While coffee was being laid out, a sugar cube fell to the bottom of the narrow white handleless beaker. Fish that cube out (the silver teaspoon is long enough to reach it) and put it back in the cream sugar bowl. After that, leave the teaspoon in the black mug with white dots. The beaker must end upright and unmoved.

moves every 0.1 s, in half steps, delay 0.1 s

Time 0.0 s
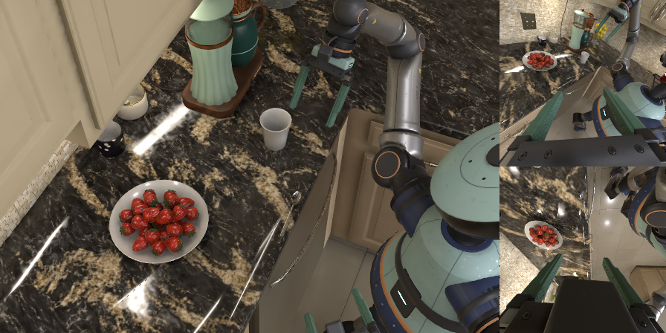C553 R529764491469587462582504443080e587762544 L531760380491549587588463530080e580784310

hold
R500496500 L500496500
R500486500e500486500 L500484500e500486500
R500470500e500470500 L500470500e500470500
R500458500e500458500 L500458500e500458500
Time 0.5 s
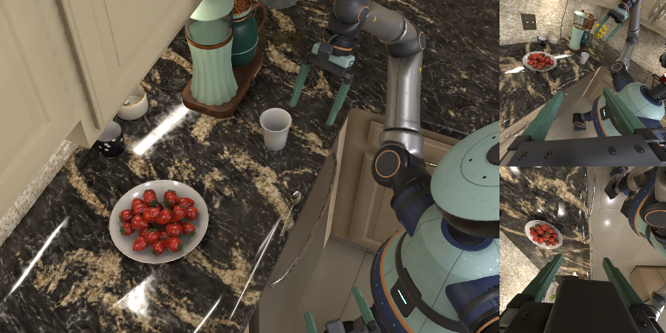C553 R529761491469587462582504443080e587761544 L531757380491549587588463530080e580783310

R500450500e500452497 L500450500e497452502
R500450500e500452497 L500450500e498452501
R500454500e499454498 L500454500e500456500
R500456500e500456500 L500456500e500456500
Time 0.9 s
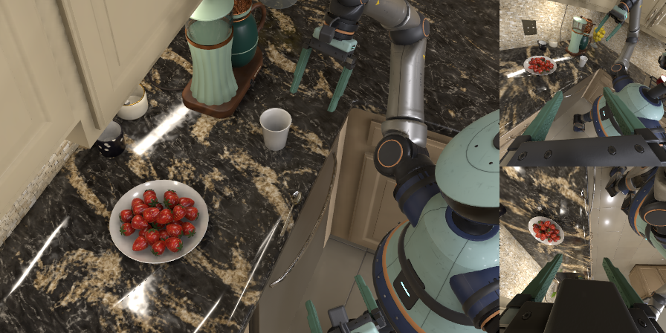C553 R529750491469587462582504443080e587751543 L531746380491549587588463530080e579773311

R500458500e500458500 L500458500e500458500
R500458500e500458500 L500458500e500458500
R500460500e500460500 L500460500e500460500
R500458500e500458500 L500460500e500458500
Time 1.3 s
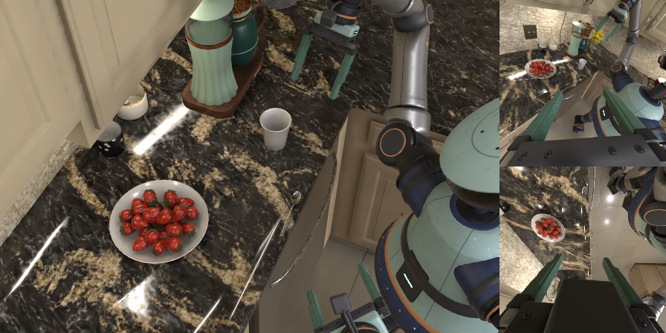C553 R529740491469587462582504443080e587739543 L531736380491549587588463530080e579761311

R500460500e500460500 L500462500e502460499
R500466500e500466503 L500466500e502464499
R500476500e500474507 L500476500e504472495
L500490500
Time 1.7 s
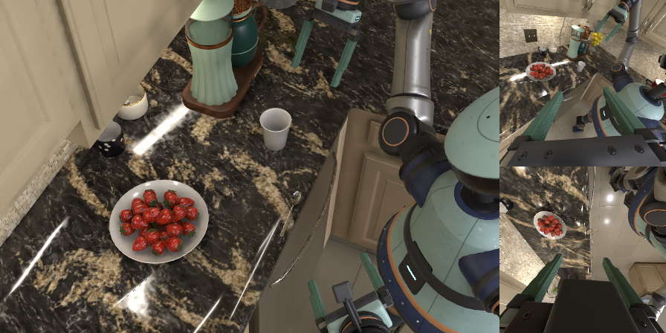C553 R529732491469587462582504443080e587731544 L531729380491549587588463530080e580753310

hold
hold
hold
hold
R497506502500496500460
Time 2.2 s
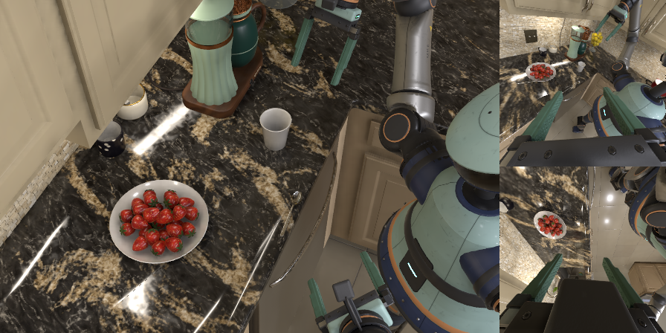C553 R529732491469587462582504443080e587731544 L531729380491549587588463530080e580753310

R489514506499492498460
R481528512496486498460
R475540516493480498466
R469552519494472495500
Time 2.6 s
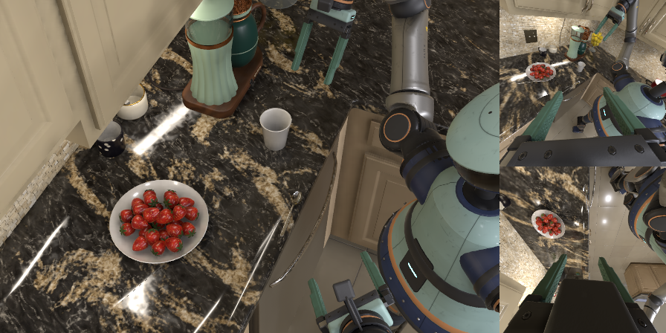C553 R526736492472587459585503448058e583735546 L531728380491549587588463530080e580753310

R465560517494468495500e455550517
R464564509492466496500e476536511
R468566504493466498500e485524506
R473564498496466498500e476526505
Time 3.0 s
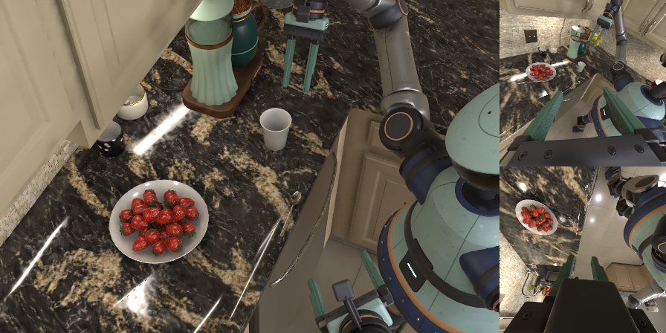C553 R518750495488584448596496473033e574747550 L531728380491549587588463530080e580753310

R477564492496466498500e465530504
R478562487496466498500e461530502
R482560483494466499500
R486560481494466499500
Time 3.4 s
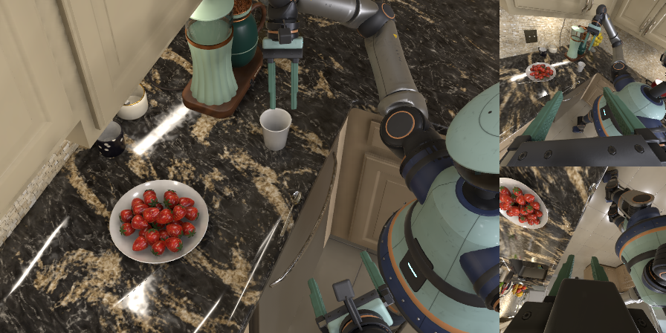C553 R514763494502583444600494496033e568751551 L531728380491549587588463530080e580753310

R488558477494464499500
R489556473496464498500
R494554472497464500500
R498554471496464501500
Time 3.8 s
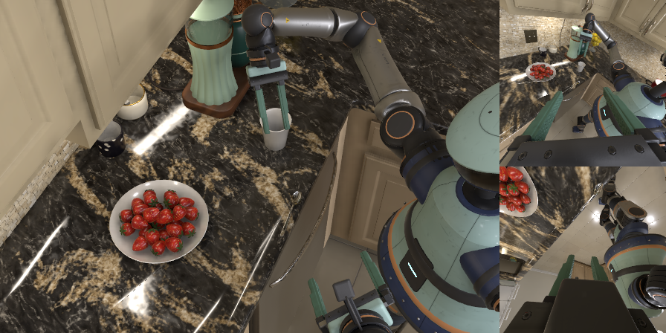C553 R511777488521580444596493526033e556759549 L531728380491549587588463530080e580753310

R498550471496466501500
R501548469496466501500
R501548469496466501500
R504546469497466502500
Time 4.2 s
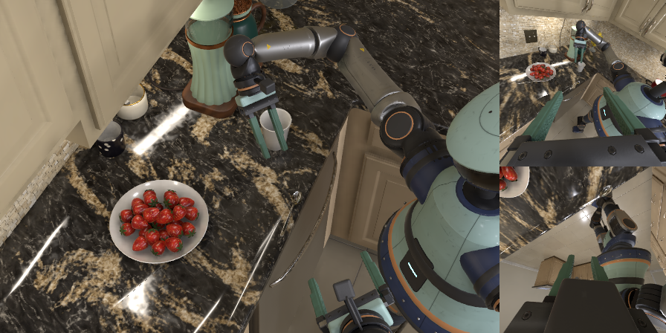C553 R510788481535578449586495551033e546767545 L531728380491549587588463530080e580753310

R507544470497464502500
R510542470496464501500
R511542472496464501500
R511540472497464500500
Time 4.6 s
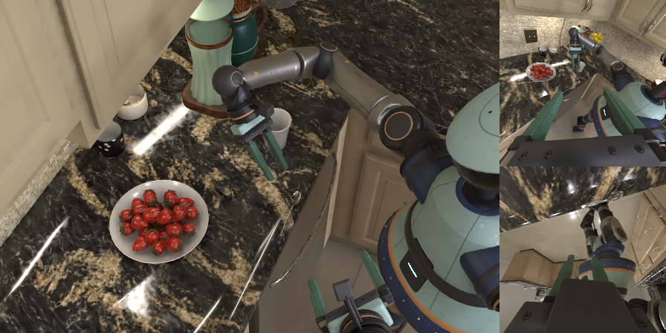C553 R512797476546577456571497570033e539774541 L531728380491549587588463530080e580753310

R512538473497464500500
R514538475497464502500e472518473
R515538476497464502500e476504478
R514536479497464500500e474502475
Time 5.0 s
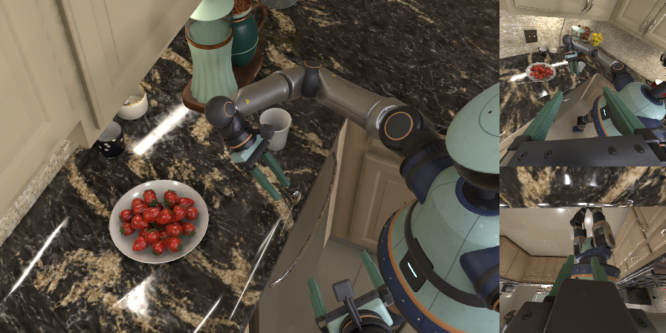C553 R515806469557577470546500589033e530781533 L531729380491549587588463530080e580753310

R514534482497464500500e474496475
R515534484497464500500e476500475
R516532485498464501500e475504471
R516530488500464500500e475502471
